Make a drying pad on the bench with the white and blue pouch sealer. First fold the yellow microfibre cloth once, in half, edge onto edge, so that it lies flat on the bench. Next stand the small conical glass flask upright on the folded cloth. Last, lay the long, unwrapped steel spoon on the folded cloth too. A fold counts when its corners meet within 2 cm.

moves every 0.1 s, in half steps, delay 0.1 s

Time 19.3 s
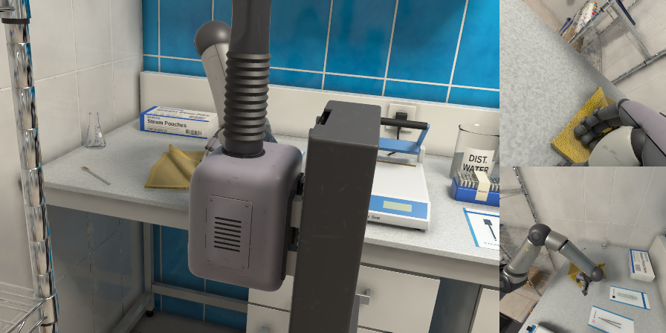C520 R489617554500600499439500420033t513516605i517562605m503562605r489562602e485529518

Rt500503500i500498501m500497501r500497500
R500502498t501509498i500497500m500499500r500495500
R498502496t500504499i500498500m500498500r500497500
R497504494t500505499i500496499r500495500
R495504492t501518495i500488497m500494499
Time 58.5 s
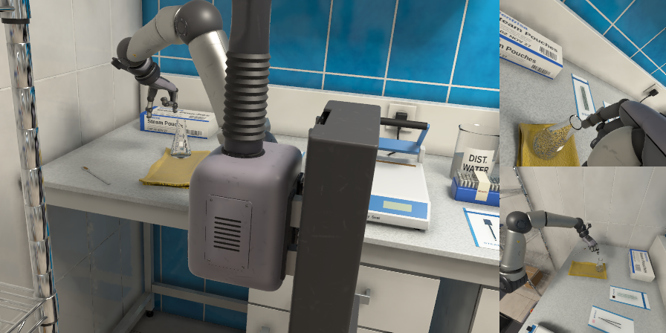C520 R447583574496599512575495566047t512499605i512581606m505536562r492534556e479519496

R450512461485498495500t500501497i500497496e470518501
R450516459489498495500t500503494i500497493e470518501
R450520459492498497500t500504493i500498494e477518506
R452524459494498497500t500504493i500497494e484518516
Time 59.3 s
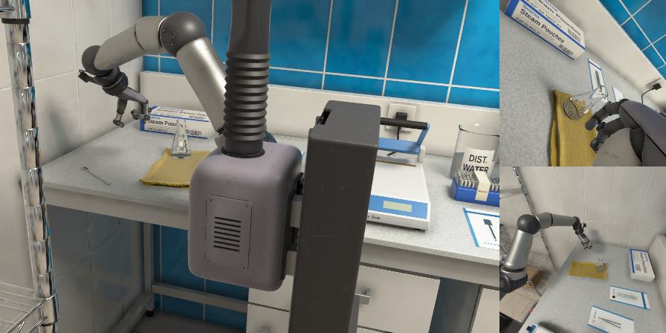C520 R430591561500600501574500567033t513508592i513570593m505536562r492534556e471525499

R452538459t500503499i500497500m500500499r500500499e477524510
R452538459i500498499m501500500
R452536459500498500500t501506499i501497499m501500500
R452538459t501505500i501495500m500500501
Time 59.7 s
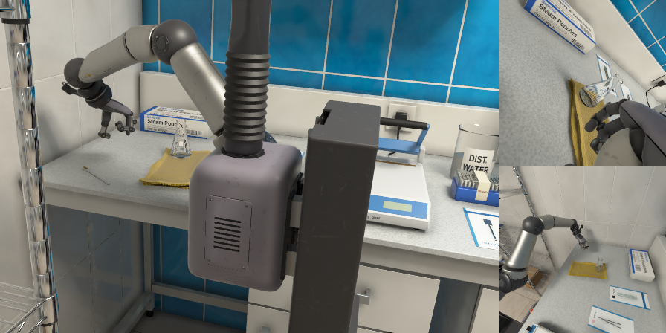C520 R423597555500600501573500568028t513511591i513568592m505536562r492534555e467529500

R452538459i501495500m499500500r500500501
R454538459t500502500i500495500e470530499
R458532464500498502500i500495500e474528503
R469524473
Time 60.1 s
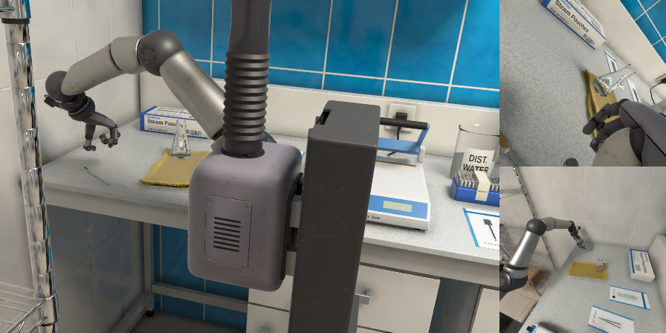C520 R413605548500600501573499569020t514517590i514562592m505536562r492534556e460534499

R480516482i501497499r500500499
R491506489t500501500i500499500
Ri500498500
Rt500505499i500495499m500500498r500500499
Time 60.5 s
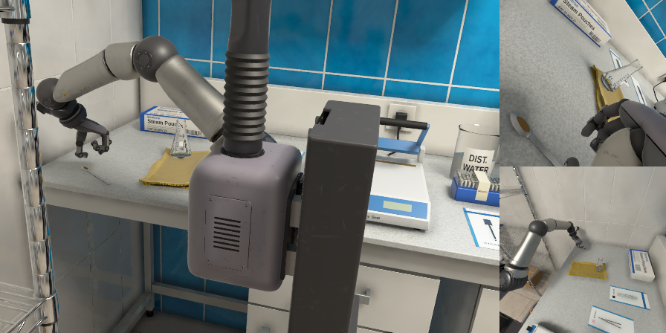C520 R409608545500600501572500569017t514518590i514558591m505536562r492534555e458537499

Rt500501500i500499500m501500500r500500501
Rt501505499i501497499m500500499r500500499
R502498498t501501501i500502501m500500501r500500501
R502508498
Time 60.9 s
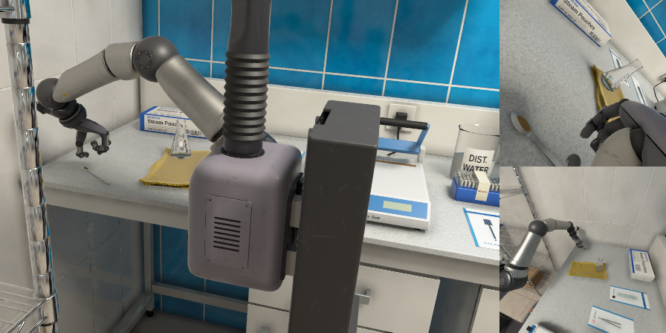C520 R409607545500600501572500569012t514521590i515555591m505536561r492534555e458537499

R502520498i500501501
R502542498500500498500t500501500
R502556500
R502556500500502498500
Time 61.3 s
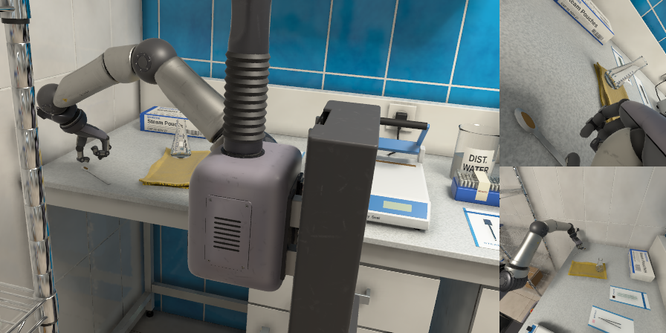C520 R409612545500600500572500569012t515522591i515557592m505536562r492534556e457538499

R500546498
R502530498
R502518498
R502508498
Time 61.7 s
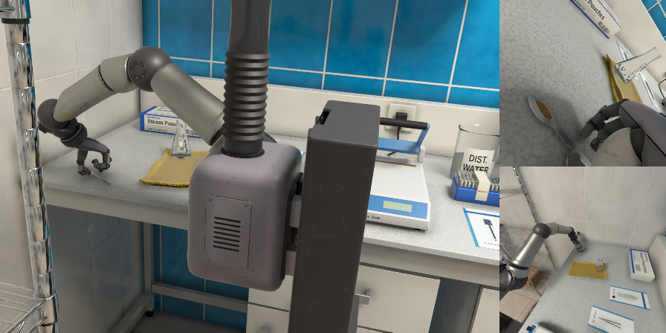C520 R409620545501600500573499568011t515522591i515556592m505536562r492534556e454542501

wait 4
R502500498i499500500
Rt500505500i500495500
hold
Ri501495500
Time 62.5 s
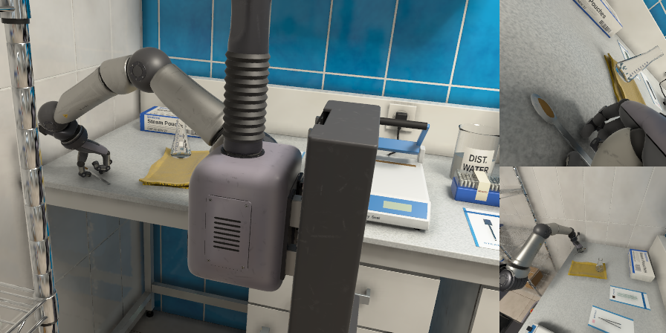C520 R410621545501600500573499568010t515523591i514556592m505536562r492534556e454543501

R500500498i501495500
Rt500501500i501495500
Rt500501500i500495500
Rt500502500i500495500
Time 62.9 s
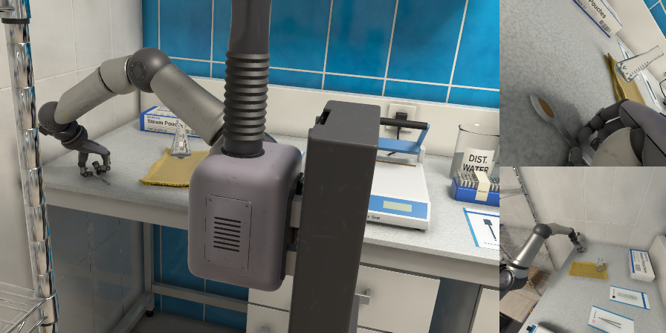C520 R410621545501600500573499568003t515527591i516549592m505536562r492534556e454543501

Rt500503500i500495500
Rt500504500
Rt500501499i500499499
R500502496t501504497i501497497m500500498r500500498
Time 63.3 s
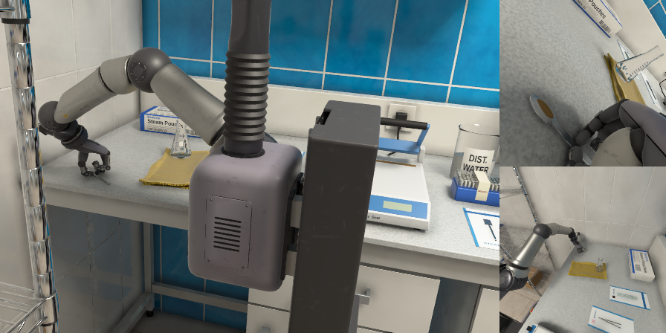C520 R410621545500600500573499568000t515529591i516545592m505536562r492534556e454543501

Rm500500497
Rt500505498i501495498r500500497
Rm500500497
Rr500500498
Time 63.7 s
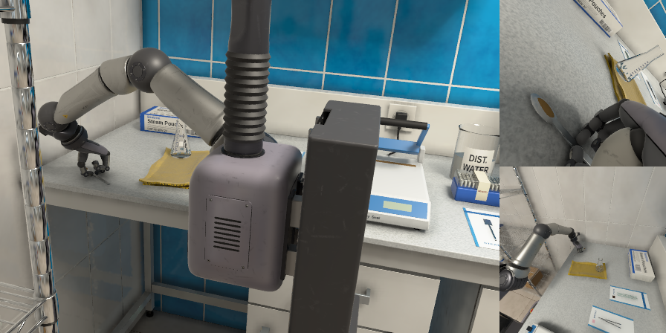C520 R409621545500600500573499568000t515529590i516546591m505536559r492534553e454543501

Rm500500497r500500498
hold
Rm500500498r500500498
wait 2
R500496498m500501499r500501498
R500492498
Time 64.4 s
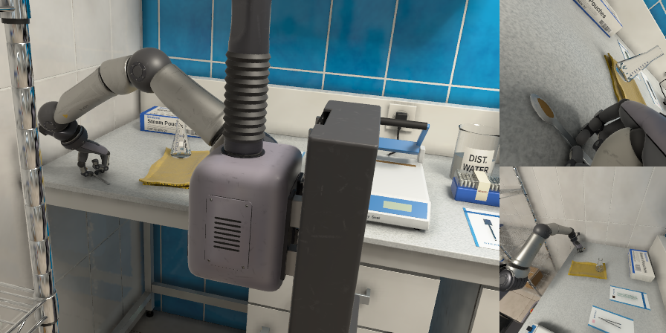C520 R409621545500600500573499568000t515529590i516545592m505536555r492534550e454543501

R502480498
R502464498
R508442499500502500500
R520428502500508500500
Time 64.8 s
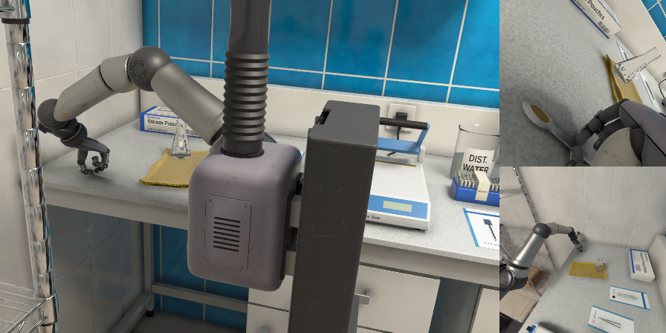C520 R409618545501600500573499568000t514529591i516545592m505537554r492535548e455542501

R555436508500526500500
R592456515500546500500
R619478520500560500500
R629492523500564500500e567464541
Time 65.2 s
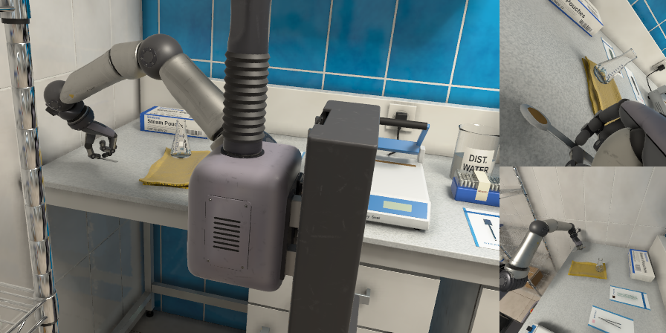C520 R417608546500600500581500559000t514529591i516545592m505537554r492535548e461535502

R633498523500566500500e569468541
R633500523500566500500e570472539
R631502521500566500500e568476533
R625508519498562500500e561482530
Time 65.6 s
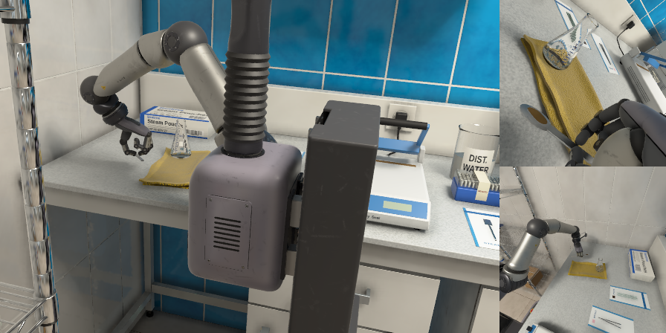C520 R439608550500600500597500524000t514529591i516545592m505537554r492535548e473529508

R594526515498548498500
R557542508500530498500
R524548502
R508544499e498518522
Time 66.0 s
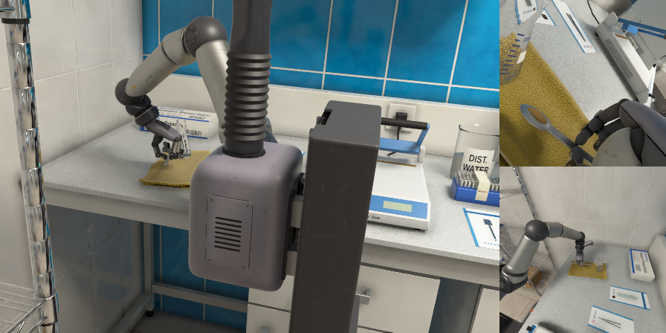C520 R456611553499600499600501494000t514529591i516545592m505537554r492535548e480527513

R504530498t502504498r500501500e504516524
R502518498e508514521
hold
R500502498
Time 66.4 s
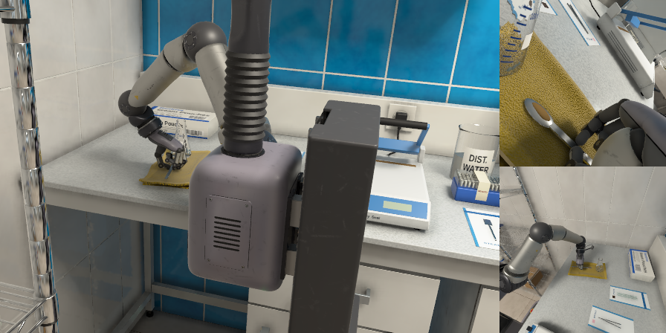C520 R458618553500600500600500492000t515529591i516545592m505537554r492536548e481530516

hold
hold
Rt500502499i500498499
Rt499500500i500499500
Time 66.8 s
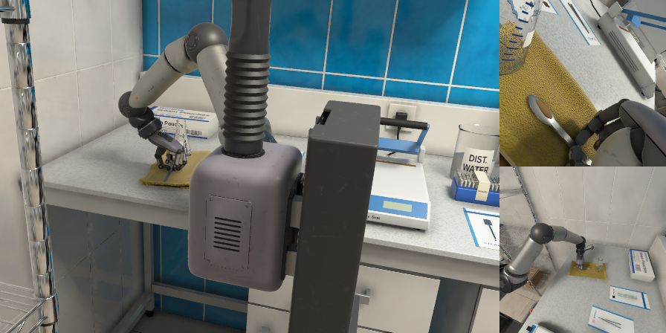C520 R458618553500600500600500492000t515529591i516545592m505537554r492536548e481531517

Rt500498500i500502500
Rt500497500i500503500
Rt501496500i500504500
Rt500499500i499505500m500500502r500499502
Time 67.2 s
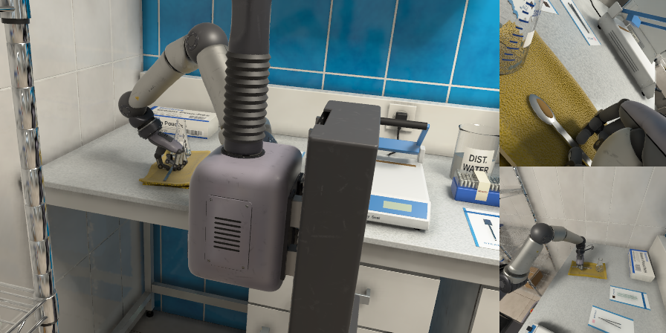C520 R457618553500600500600500492003t515527591i516547592m505537554r492536548e481531517

Rt499501500m500499505r500499504
Rt499502500m500499506r500498505
Rt499498500i499504500m500500505r500499504
Rm500500502r500499503
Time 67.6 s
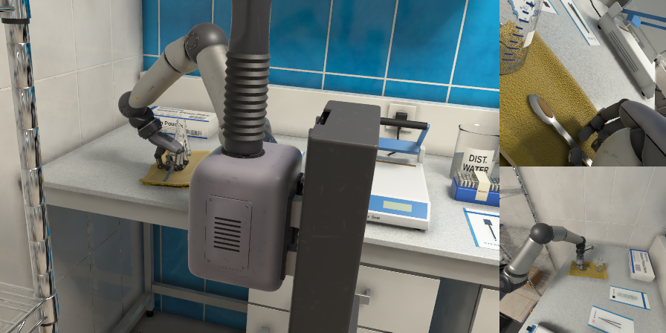C520 R457618553500600500600500492004t514527591i515551592m505536560r492534553e481531517

Rt500498500m500500502r500500502
hold
R500494498t500499500i500501500
R500490498
R500476498t500497500i500503500
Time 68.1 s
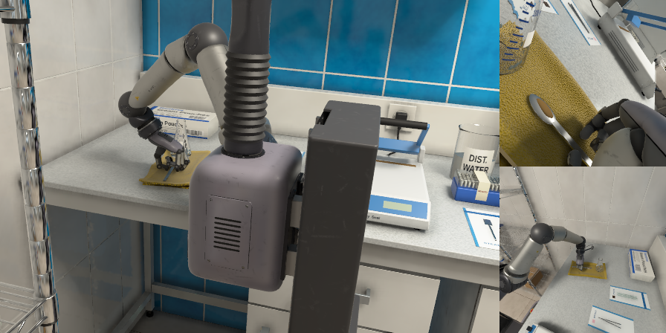C520 R457618553500600500600500492008t514524591i514555592m505536562r492534555e481531517

R500458498t500497500
R498434496t500495500i500504500
R491412491
R471408477500496500500t499495500i499505499
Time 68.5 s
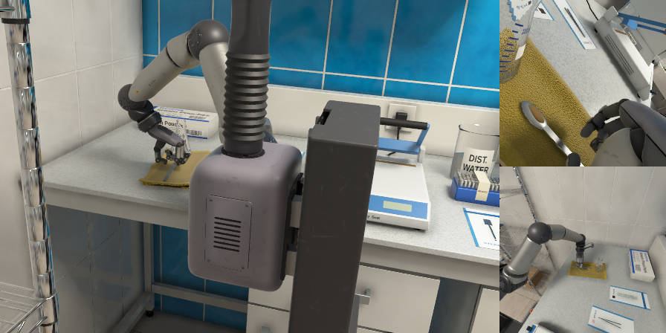C520 R457612553500600500600500492013t514521591i514558592m505536562r492534555e483528516

R443424458500492500500
R420446442500488500500t499496500i499505500
R403466434500484500500t500497500e446502459
R398474428500484500500t500496500i500504500
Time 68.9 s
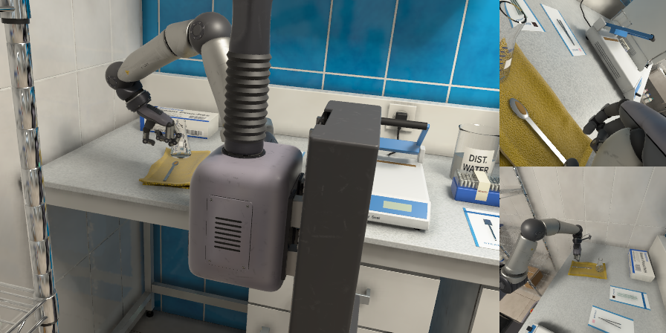C520 R450599548500600500600500496021t513516591i514563591m505536562r492534555e482525510

R396478426500484500500
R398480426500484500500t499496500i499504500
R400480428500484502500
R413482437500486502500t499497500i499503500
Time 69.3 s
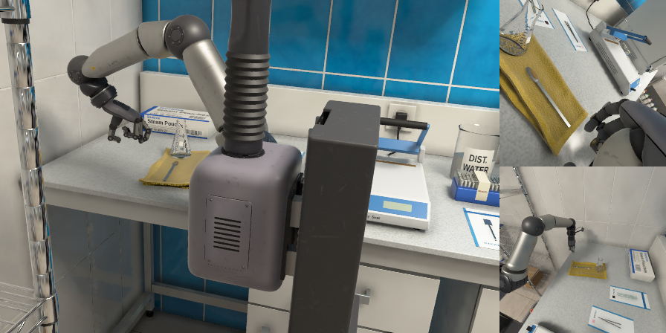C520 R432595536500600500600500505027t513512591i513567591m505536562r492534555e471527504

R433486451500490502500
R459490468500494500500i500501500
R480494484t500499500
hold
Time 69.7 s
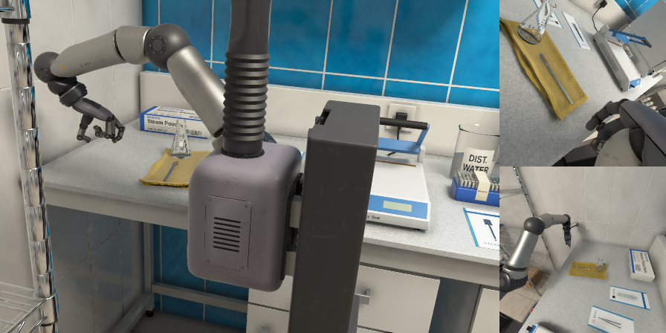C520 R419593528500600500599500512031t512509591i513570592m505536562r492534555e463531499

hold
hold
hold
hold
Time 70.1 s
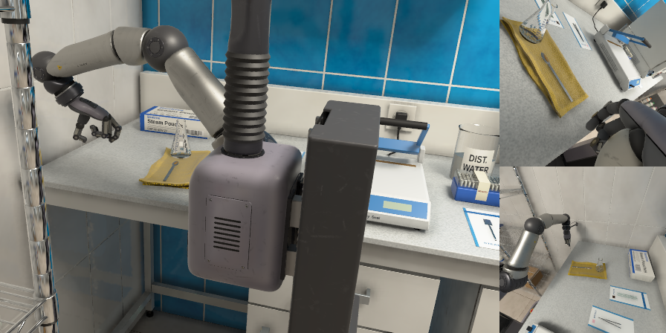C520 R418592527500600500599500513032t512509591i513570592m505536562r492534555e462532499

hold
hold
hold
hold
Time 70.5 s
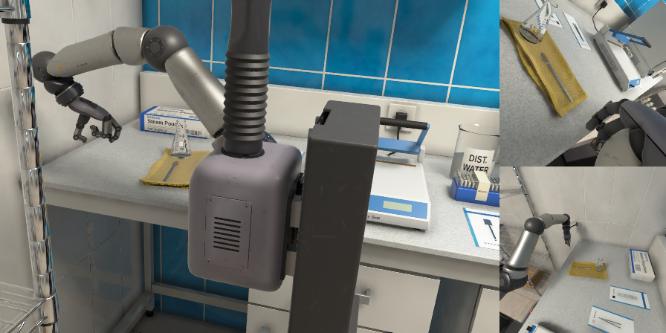C520 R418592527500600500599500513032t512509591i513570592m505536562r492534555e462532499

done
